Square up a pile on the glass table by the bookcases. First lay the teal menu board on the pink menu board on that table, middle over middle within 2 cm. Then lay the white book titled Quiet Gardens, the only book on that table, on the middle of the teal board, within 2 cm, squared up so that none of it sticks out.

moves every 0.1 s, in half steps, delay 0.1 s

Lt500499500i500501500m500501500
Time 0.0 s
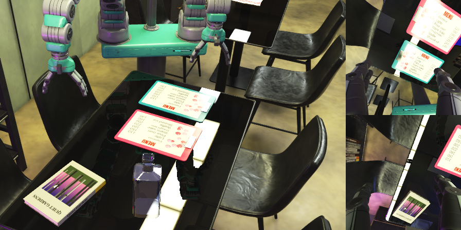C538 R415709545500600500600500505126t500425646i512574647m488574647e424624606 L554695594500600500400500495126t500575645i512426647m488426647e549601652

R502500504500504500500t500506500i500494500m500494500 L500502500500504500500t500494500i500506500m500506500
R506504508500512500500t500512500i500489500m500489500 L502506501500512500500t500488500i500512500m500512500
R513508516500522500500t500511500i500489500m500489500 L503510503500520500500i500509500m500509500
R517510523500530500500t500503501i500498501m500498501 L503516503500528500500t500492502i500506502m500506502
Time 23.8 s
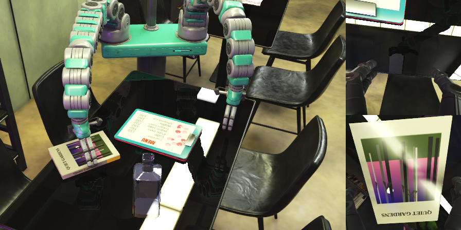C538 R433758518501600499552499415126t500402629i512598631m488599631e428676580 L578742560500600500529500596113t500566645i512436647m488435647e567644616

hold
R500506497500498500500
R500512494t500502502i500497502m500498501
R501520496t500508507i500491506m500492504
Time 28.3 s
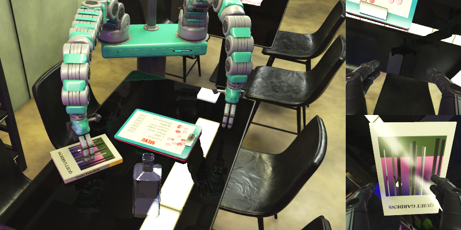C538 R433754517501600497556497417116t500432646i512566647m488565647e428673581 L575740559498600498516502599099t500558645i512442647m488441647e566642617

R493482489493492496500t500507500i500489500m500488500 L452478485495462509500t500496500i500512500m500512500
R491484489493492496500t500505500i500489500m500488500 L448480484495460509500t500496500i500512500m500512500
R491484489491492498500t500505500i500489500m500488500 L442482482495462509500t500494500i500505500m500511500
R490486487491492498500t500506500i500489500m500488500 L435482481495462509500t500492500i500505500m500505500
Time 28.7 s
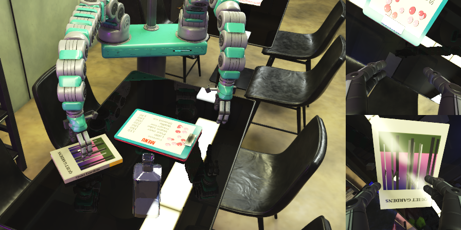C538 R431750514505600492561491421090t500443646i512551647m488549647e425670582 L564735557493600493485506599076t500551645i512458647m488457647e562639618

R492488485491492498500t500508500i500489500m500495500 L433486480497462510500t500491500m500504500
R489490485493492496500t500509500i500495500m500495500 L429490481498460512500t500501500i500501500m500501500
R489490485493490496500t500509500i500495500m500496500 L426492482498460512500t500494500i500509499m500509499
R486492485491490498500t500509500 L423492479498462512500t500498500i500502500m500501500
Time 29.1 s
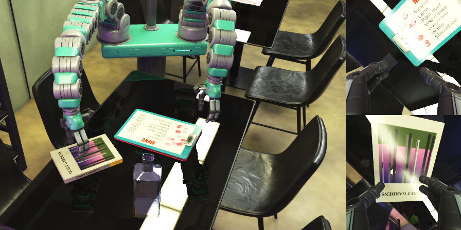C538 R430748511507599487565486425073t500451646i512541647m488542647e422668583 L551733553489599489461506592065t500543645i512461647m488461647e555637618

R487492484491492498500t500500499 L419496478498462512500t500495500
R487492484493492499500t500512498i500488498m500488498 L419498478500462513500t500497500
R489494482493492499500t500503500i500499500m500499500 L416498478500462513500
R487494481491492498500t500510499i500495499m500495499 L416500475500462513500i500499500
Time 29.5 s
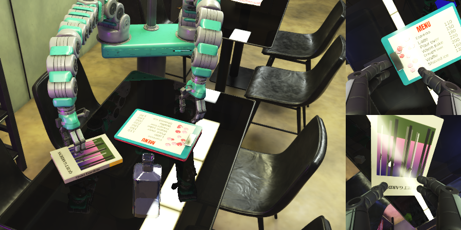C538 R427746508509598481570480431055t500461645i512534646m488533646e419668583 L532731548484598484434501575059t500540645i512463647m488463647e545638617

R486494483491492498500t500499501i500505501m500505501 L413502476498462514500
R486496483491492498500t500498500 L414506477498462514500
R489498482491492498500 L413508478501464514500
R487500481491492498500 L414510477503464515500
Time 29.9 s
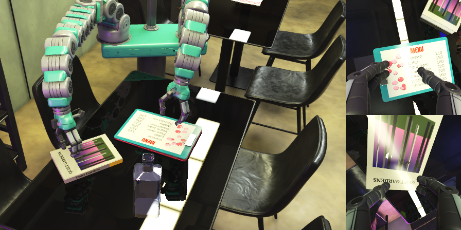C538 R424745504511597477573476436056t500463646i512536647m488536647e415671583 L516732543481596480418495557059t500539645i512463647m488463647e535640615

R489500482491492498500 L416512478503464515500
R489500482491492498500e480524502 L418516480501462517500
R489502482490492499500 L416514478501462517500
R489504482492492501500 L420514477501464517500
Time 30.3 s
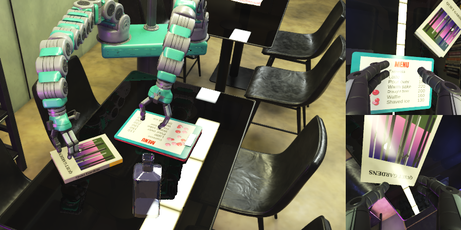C538 R421744500514595471577471443059t500461645i512537647m488537647e411674583 L496735538476594476406483530059t500539645i512463647m488463647e525645613

R487504484493492499500 L422514478501464517500
R487504484491492498500 L428520480503464518500
R489506485490492499500 L429522484506464518500
R492508488490492499500 L435524484506464518500
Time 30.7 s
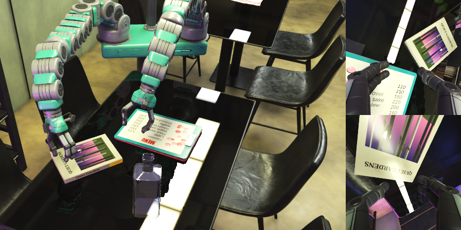C538 R419745497516593467579468448059t500461645i512537647m488537647e408679583 L482737534472592471404473507059t500539645i512463647m488463647e516651611

R490510487490492499500 L438522484503466518500
R489512488492492501500 L443524483503466518500
R493514489493492499500 L446526486504466520500
R494512492493492499500 L455528488506466521500
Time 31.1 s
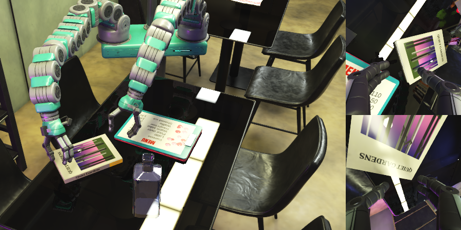C538 R417747494518591462583465456059t500461645i512538647m488537647e405683584 L467743530468589467411460479059t500539645i512463647m488463647e508658610

R494512495493494499500 L462526492506470518500
R497512495493496499500 L471524491504478514500
R494512495494498500500 L474522494501486508500
R498508496497498500500 L485516495
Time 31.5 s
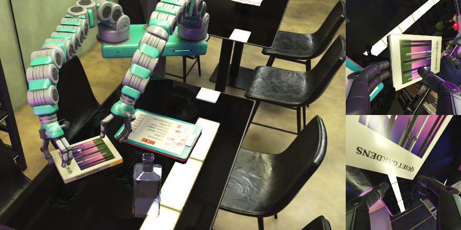C538 R416750492521589458584462461059t500461645i512537647m488537647e402687585 L460748528464586464422451461059t500539645i512463647m488463647e503665609

L494506500500498500500
hold
hold
L500502500
hold
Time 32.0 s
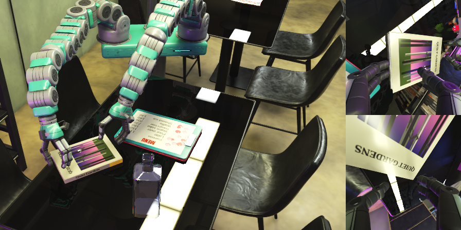C538 R416751492521588458584462462059t500461645i512537647m488537647e402689585 L458749528464586463423451460059t500539645i512463647m488463647e502666609

R500506500 L500506500
R500516500 L502516501
R503526500500498500500 L502526501500498500500
R504532501 L499532502
